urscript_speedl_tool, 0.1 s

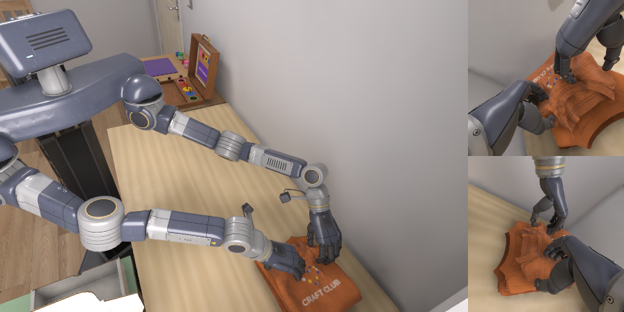R 163 757 360, 10 99 0, 99 -10 3, 56, tips 15 12 124, 21 82 125, 4 82 125, -13 83 122, -28 85 109. L 272 758 416, 1 100 -4, -29 4 96, 42, tips 16 -26 123, 21 -81 125, 4 -84 125, -12 -82 121, -28 -84 109. Base. Camera 828, 2 68 74, 100 -4 0

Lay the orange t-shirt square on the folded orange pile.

speedl(in_tool([0.003, -0.008, 0.000, 0.05, 0.01, 0.00]), a=5) # right
rq_move(108) # right
set_thumb([0.000, 0.000, 0.000]) # right
set_index([0.000, 0.000, 0.000]) # right
set_middle([0.000, 0.000, 0.000]) # right
set_ring([0.000, 0.000, 0.000]) # right
set_little([0.000, 0.000, 0.000]) # right
speedl(in_tool([-0.002, 0.006, 0.001, -0.03, -0.01, 0.00]), a=5) # left
rq_move(108) # left
set_thumb([0.000, 0.000, 0.000]) # left
set_index([0.000, 0.000, 0.000]) # left
set_middle([0.000, 0.000, 0.000]) # left
set_ring([0.000, 0.000, 0.000]) # left
set_little([0.000, 0.000, 0.000]) # left
set_base([0.000, 0.000, 0.00])
